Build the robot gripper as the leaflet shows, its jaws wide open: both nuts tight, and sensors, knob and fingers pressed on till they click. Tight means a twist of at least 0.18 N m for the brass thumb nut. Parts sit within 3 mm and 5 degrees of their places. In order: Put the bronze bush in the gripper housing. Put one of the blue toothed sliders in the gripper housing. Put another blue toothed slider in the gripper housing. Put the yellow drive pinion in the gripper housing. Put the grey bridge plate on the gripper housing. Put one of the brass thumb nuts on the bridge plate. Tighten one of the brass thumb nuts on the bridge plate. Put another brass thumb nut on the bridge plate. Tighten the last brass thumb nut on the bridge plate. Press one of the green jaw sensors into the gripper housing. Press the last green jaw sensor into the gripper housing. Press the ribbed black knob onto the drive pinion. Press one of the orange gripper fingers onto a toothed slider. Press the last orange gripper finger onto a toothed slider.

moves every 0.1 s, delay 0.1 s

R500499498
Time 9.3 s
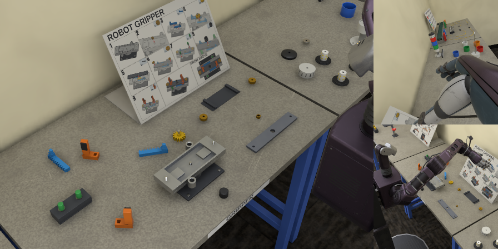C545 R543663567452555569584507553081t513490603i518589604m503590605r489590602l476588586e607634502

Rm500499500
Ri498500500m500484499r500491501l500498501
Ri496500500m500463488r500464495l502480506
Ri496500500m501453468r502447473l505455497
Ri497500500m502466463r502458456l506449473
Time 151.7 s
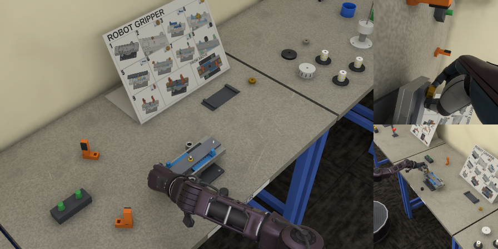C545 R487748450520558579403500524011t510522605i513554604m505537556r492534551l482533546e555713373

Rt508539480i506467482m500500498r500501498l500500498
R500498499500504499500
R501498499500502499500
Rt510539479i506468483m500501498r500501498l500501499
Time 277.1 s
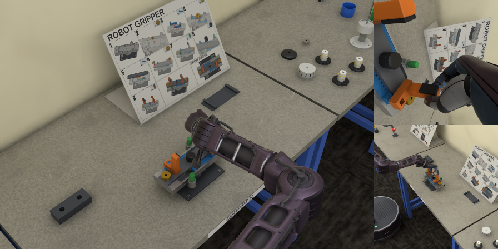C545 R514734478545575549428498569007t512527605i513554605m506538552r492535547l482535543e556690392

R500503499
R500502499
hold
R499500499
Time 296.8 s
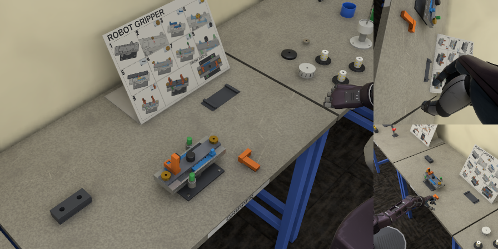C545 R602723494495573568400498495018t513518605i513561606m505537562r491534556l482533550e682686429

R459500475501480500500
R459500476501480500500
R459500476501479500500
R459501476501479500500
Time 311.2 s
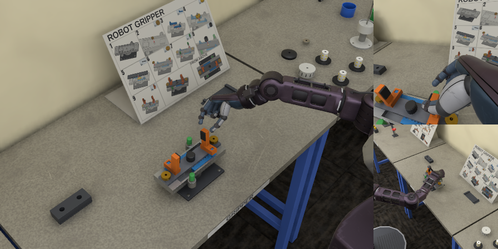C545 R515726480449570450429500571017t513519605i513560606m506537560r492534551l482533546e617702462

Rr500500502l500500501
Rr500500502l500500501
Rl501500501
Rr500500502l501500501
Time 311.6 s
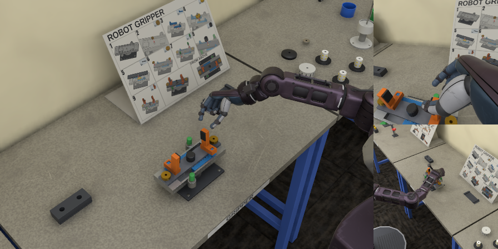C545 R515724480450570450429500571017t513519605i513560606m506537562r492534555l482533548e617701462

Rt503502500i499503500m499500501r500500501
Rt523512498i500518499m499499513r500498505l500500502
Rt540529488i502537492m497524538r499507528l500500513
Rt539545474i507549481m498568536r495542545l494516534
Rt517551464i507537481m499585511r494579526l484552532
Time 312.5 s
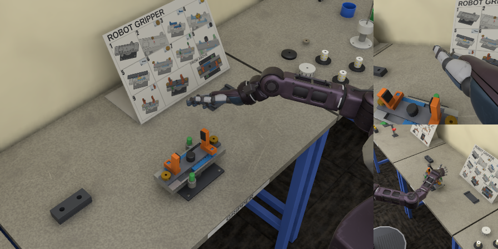C545 R515724480450570450429500571023t550585564i522617585m503624591r485620583l465599576e617701462

Rt495482510i492453523m500444513r502463518l502484509
Rt486471510i494434517m501420485r505426503l510449507
Rt475464501i498443505m502436464r506426470l515439484
Rt476470495i501467497m502471464r504455457l512455464
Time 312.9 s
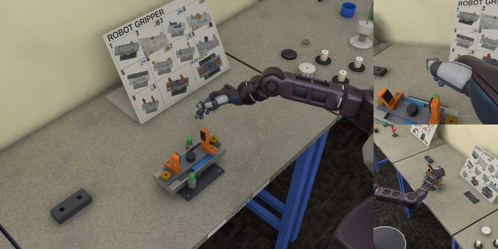C545 R515724480450570450429500571000t535558574i513553608m504543583r490546587l473548582e617701462

Rt484482495i501488497r502487471l509484469
Rt492491496i500496499m500498494
Rt497497498m500500496r500500495l501500496
R500500498m500500497
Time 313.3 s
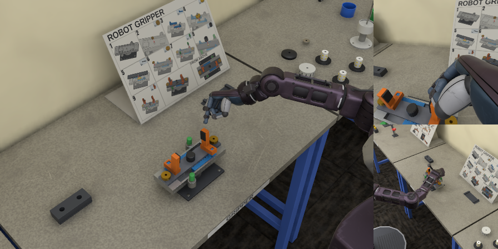C545 R516724480450570450429500571000t519539569i514542605m505536565r492533558l482532551e617701462

R501499497501503498500t499499499l500500499
R502499495503506496500t499499499e507488501
R503498494505510493500
R504498492506512492500
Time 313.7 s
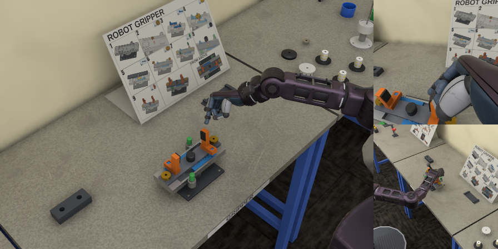C545 R516724479450574456435501576000t518537568i514540605m505536563r492534555l482532550e619697463

R504498492507514491500
R504498492507514490500
R504498492506515490500
R504498491505515489500
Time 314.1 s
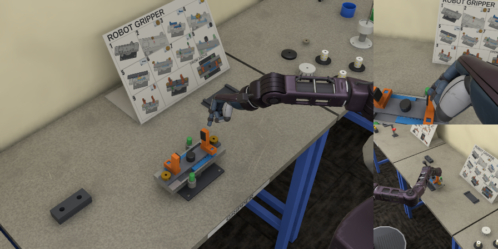C545 R518724477453584472450501587000t518537568i514540605m505536563r492534555l482532550e618692463

R503498492505515489500
R503499492505515489500
R503500492505515489500e483485499
R503507492504512490500e483483498
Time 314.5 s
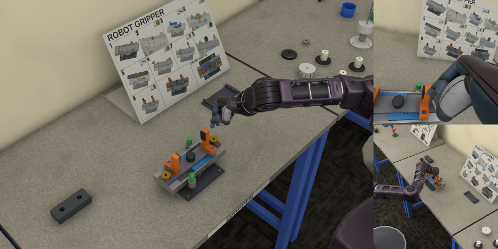C545 R520724475460590485466501594000t518537568i514540605m505536563r492534555l482532550e614689463

R502517494503508493500e485489498
R501528497501505496500
R500532499
R500533499
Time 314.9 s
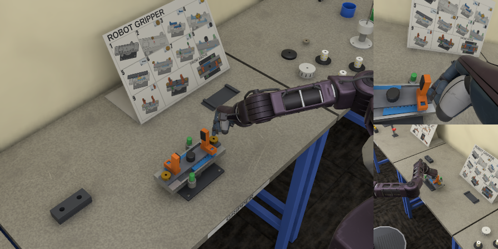C545 R521733474466594492477500597000t518537568i514540605m505536563r492534555l482532550e609687463

R500527498
R500516498
R500507498
hold
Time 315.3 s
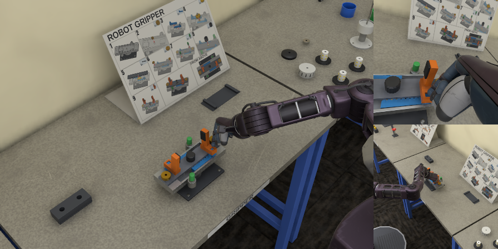C545 R521741474466594491477501597000t518537568i514540605m505536563r492534555l482532550e608691463

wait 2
R500502499501500499500
R501506498
R501507498
R500506498
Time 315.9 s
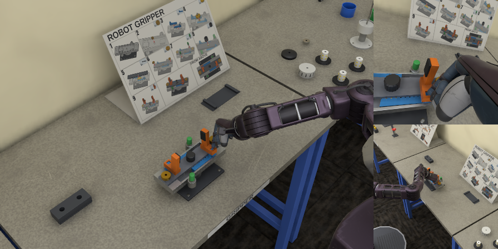C545 R521742474467594492477500597000t518537568i514540605m505536563r492534555l482532550e608692463

R500505499
R500506499
R500506499
R500507499
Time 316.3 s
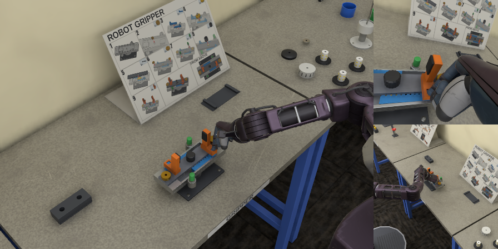C545 R521744474467594492477500597000t518537568i515539604m505536563r492534555l482532550e608694463

R500508498i500503501
R500510498e500500500
Ri499504501e500500500
R499510498i499503501
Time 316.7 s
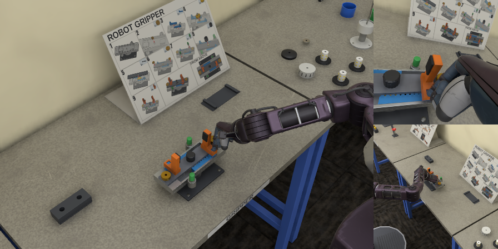C545 R521745474466594493477499597000t518537568i515537604m505536563r492534555l482532550e608694463

Ri499506502
hold
Ri499505502
R499506498i499506502
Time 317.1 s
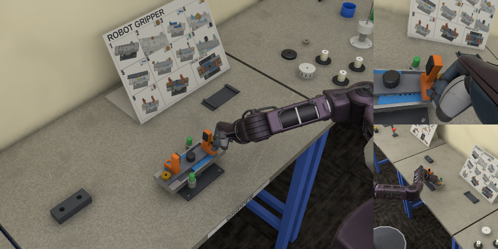C545 R521745474466594493477499597000t518537568i515537604m505536563r492534555l482532550e608693463

R499498498i498507502
R499488498i498508502
R499477499
R499465499i500501500
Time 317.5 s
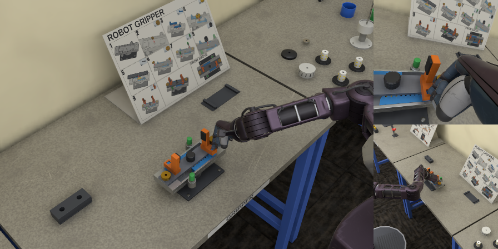C545 R521742474467594492477500597000t518537568i514543605m505536563r492534555l482532550e608692463

R499457498i501495499e501473499
R499459498e500467498
R499468499e502473498
R499480499i500499500e500483498
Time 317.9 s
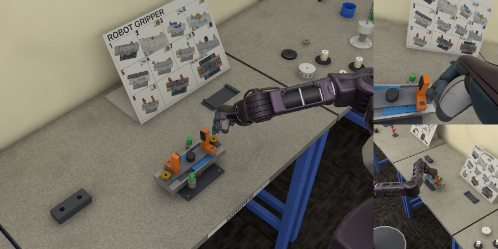C545 R521726474467594492477500597000t518537568i515540605m505536563r492534555l482532550e609680462

hold
hold
hold
R500500499503498501500
R499501499506496501500
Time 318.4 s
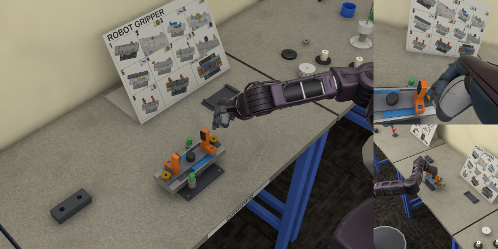C545 R521724474467594492477500597000t518537568i515539604m505536563r492534555l482532550e609679462

R499502499510494502500
R499503499513493503500
R499503499515492504500
R499504499515491504500
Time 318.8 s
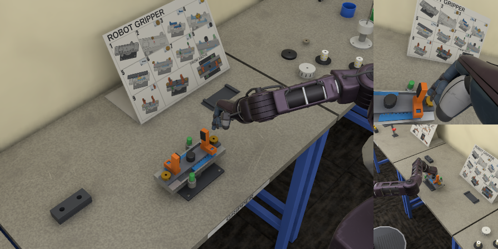C545 R520725474465594501470488595000t518537568i515539604m505536563r492534555l482532550e610680462

R499504499516490505500
R499505499515490506500
R499510499513492505500
R499517499510494504500e504516501
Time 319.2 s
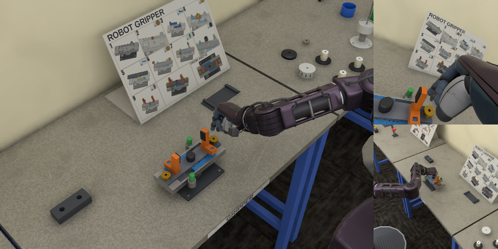C545 R520726475457589516459465584000t518537568i515539604m505536563r492534555l482532550e614686463

R499527499506497502500e500518501
R500533499503498501500
R500531499
R500522499
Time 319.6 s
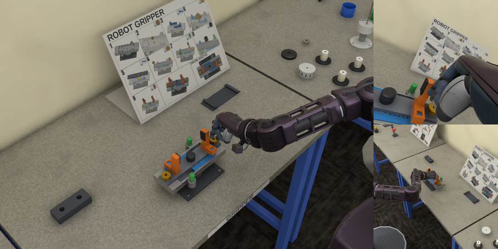C545 R519736475454586521456458580000t518537568i515539604m505536563r492534555l482532550e614691463

R500512498
hold
hold
hold
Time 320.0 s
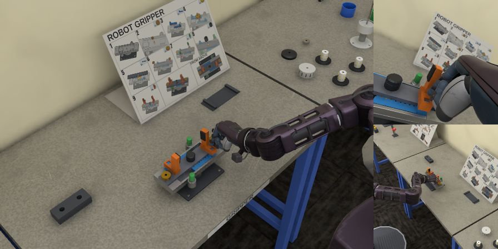C545 R520742475454586521456458579000t518537568i515539604m505536563r492534555l482532550e614696463

R499502500
R499506500
R498508500
R499507499
R499505499
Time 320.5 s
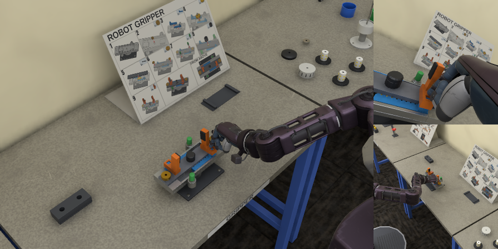C545 R519744476454586521456458579000t518537568i515539604m505536563r492534555l482532550e613697463

R499506499e499500500
R498508500i500501500
R498510500
R498512500i499502501
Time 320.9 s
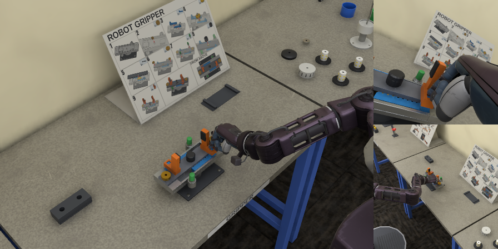C545 R519744475453586521457457579000t518537568i515539604m505536563r492534555l482532550e613697463

R498514500i500501500
hold
R497514501i500501500
hold
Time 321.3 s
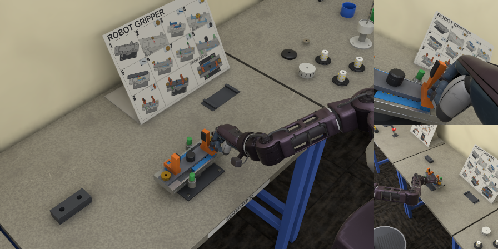C545 R519745475453585522457456579000t518537568i515539604m505536563r492534555l482532550e613698463

hold
R498508500
R499502500
R499495500
R500487499
R500476499e502484501
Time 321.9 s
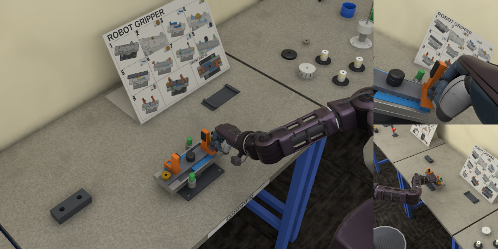C545 R519744476454586521456458579000t518537568i515539604m505536563r492534555l482532550e613697463

R501468498i500501500e503479501
R501463498
R500462498i500501500
R500468498500501500500i499500500e504481500
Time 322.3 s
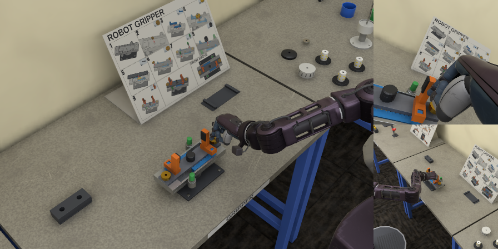C545 R519734475454586521456458579000t518537568i515538604m505536563r492534555l482532550e614690463

R500477498i499500500e501484499
R500488498i500501501
Ri500502501
hold
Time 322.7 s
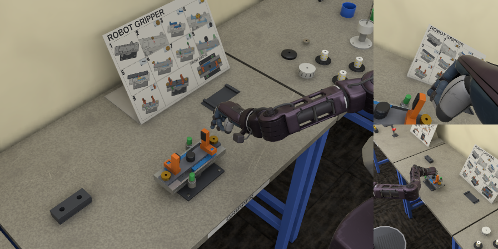C545 R519724475454586521457458580000t518537568i515538604m505536563r492534555l482532550e615684463

hold
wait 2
Rt500500502i499503501
Rt499498515i498515503
Rt497484532i497532503
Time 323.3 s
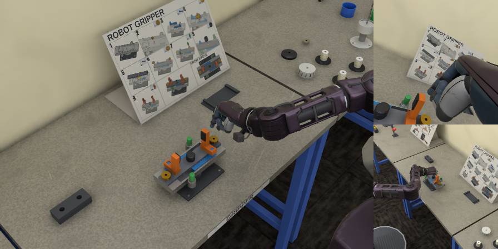C545 R519724475454586521457458580000t518537572i514544606m505536563r492534555l482532550e615684463

Rt496464533i499540499
Rt496456519i500535496l501500500
Rt498469505
Rt499485499
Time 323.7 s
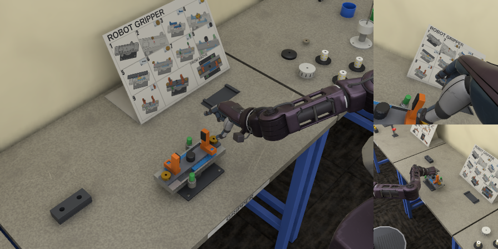C545 R519724475454586521457458580047t513499605i513583606m505536563r492534555l482532550e615684463

Rt500494499
hold
R500500499499499501500t500512501i500490501
R500500501497497501500t500511501i500488501
R500500504493495501500t500513500i500487500
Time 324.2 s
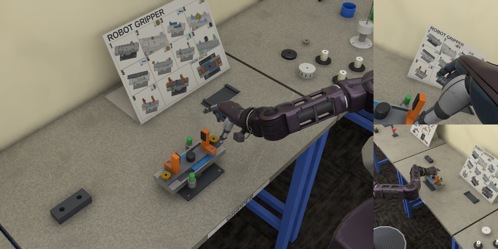C545 R519724475453586519456459580046t513499605i513578606m505536563r492534555l482532550e616685463

R500500507489492502500t500510500i500490500
R501501509486490503500t500512500i500488500
R501501510485489504500
R501501510484489504500i500496500m500500499
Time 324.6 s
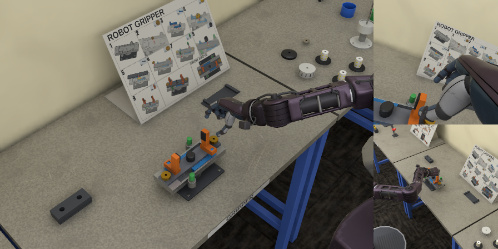C545 R520725478449586498448471580026t513512605i513565606m505536563r492534555l482532550e621684463

R501501510483489503500t500499500i500497500m500500499e504487499
R501502510483489502500t500502500i500497500m499500500
R501501511484491502500t500504500m500500501e496488499
R500501511485493503500
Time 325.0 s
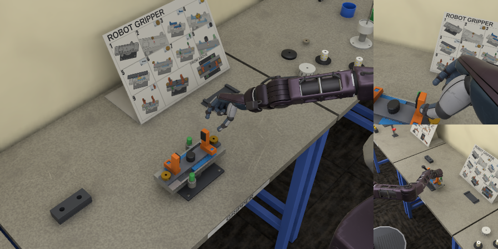C545 R520726482449581472437487577022t513515605i513562606m505536562r492534555l482532550e621679462

R499500510485493503500i500496499m501500500
R499502508485492502500t500507499i500491499m500500498r500500499l500501499
R498505502489493502500t500501500i499500500m499500500r499500500l500501500
R496508497493495501500m500500501r500500501
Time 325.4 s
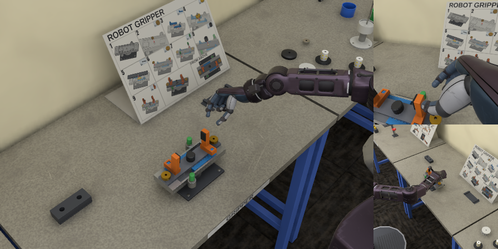C545 R520726485449573454431498573014t513520604i513556605m505536561r492534555l482533549e620686463

R496506495i500504500m500500501r500500501l500500501
Ri500502500
hold
hold
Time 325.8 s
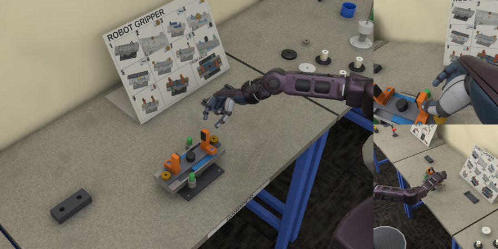C545 R519728484450571450429500571018t513518605i513560605m505536563r492534556l482533550e618690463

hold
R497505496
R494511493
R492516490
R492515490
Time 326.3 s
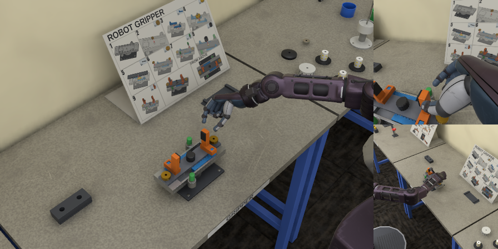C545 R518731483450571450429500571018t513518605i513560605m505536563r492534556l482533550e618691463

R493512492e494503500
R495509494e495501500
R497505496e497500500
hold
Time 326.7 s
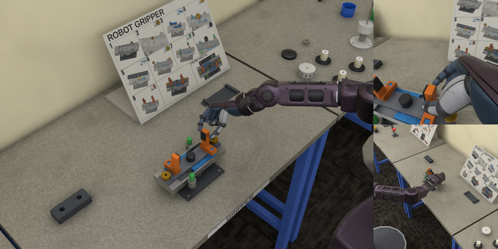C545 R515735481450571450429500571018t513518605i513561605m505536563r492534556l482533550e615693463

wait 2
Rt500506500i500496500
hold
Rt500506500i500495500
Rt500505500i500495500
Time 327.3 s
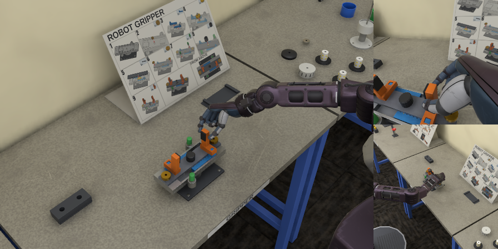C545 R515736480450571450429500571013t513522605i513558605m505536562r492534556l482533550e615693463

Rt499505500i500495500
Rt499500500i500497500
Rt500506498i501495498r500500499l500500499
Rt501512496i502489496m500500498r500500497l500500498
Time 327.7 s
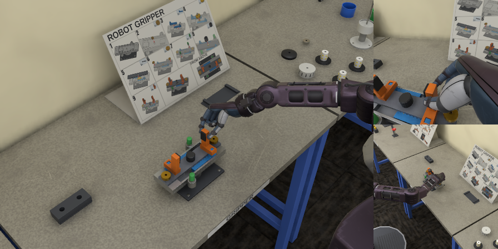C545 R515736480450571450429500571008t513525605i513555606m505536562r492534556l482533550e615693463

Rt502516494i502486495m500500497l501500498
Rl501500498
Rm500500497r500500498l501501498
Rt501514496r500500498
Rm500500497r500500498l500500498
hold
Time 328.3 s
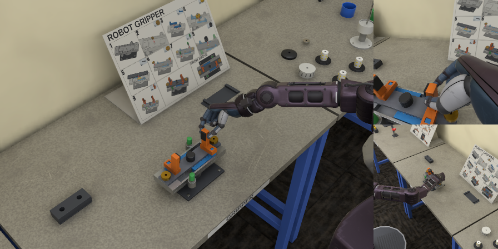C545 R515736480450571450429500571006t513526604i513554605m505536557r492534551l482534546e615693463

Rm500500497r500500498l500500498
hold
R500498498
Rm500501498r500501498l500501498
R500497498
R500497498
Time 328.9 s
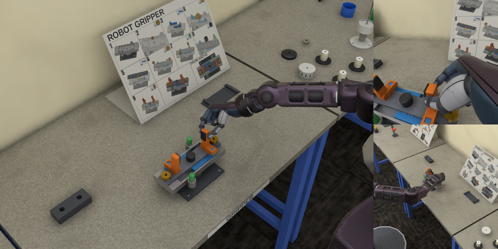C545 R515736480450571450429500571007t513526604i513554605m505537554r492534549l482534544e615692463

R501496498
R501496498t502515495r500501499
R500496498
hold
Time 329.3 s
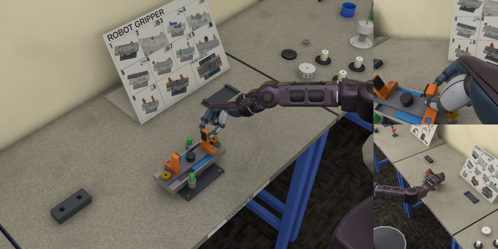C545 R515735480450571450429501571007t512526604i513553605m505537553r492535547l482535543e616692463

hold
R500498499
R499499499499500499500
R499500499498500498500t504515495r499501500
R499500499498500498500
hold
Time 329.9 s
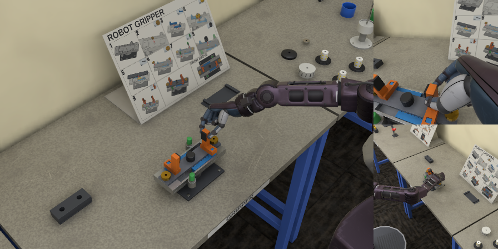C545 R515735480451571449429502571007t512526604i513553605m505537553r492536547l482535543e615692463

hold
Rt503511496i502490497
R500499499t501504499i501497499
Rt500499500i500501500
R501499499t500497500i500503500
R501499499t500495500i500505500
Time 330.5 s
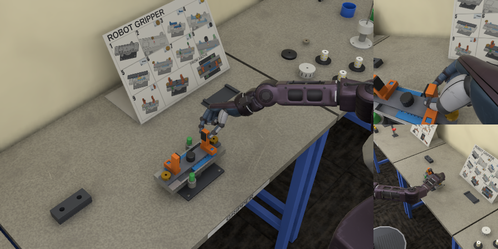C545 R515735480452571448429503571009t512524605i513555605m505537553r491536547l482535543e615692463

Rt501493500i500506500m500499504r500498502l500500502
Rt500495500i499503500m500500505r500499503l500499503
Rm500500505r500498506l501498505
Rm500500505
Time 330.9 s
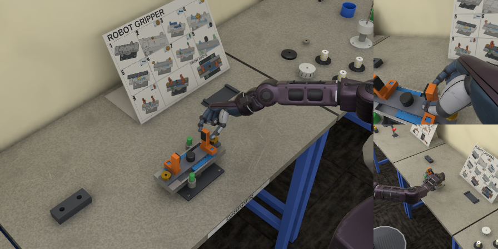C545 R515735480452571448429503571018t512518604i512560605m505537557r491535550l482534545e615692463

Rm500500502r500500503l500500502
Rm500500502r500500502l500500501
R500499499m500500502l500500501
R500498499l500500501
R500493499r500500501l500500501
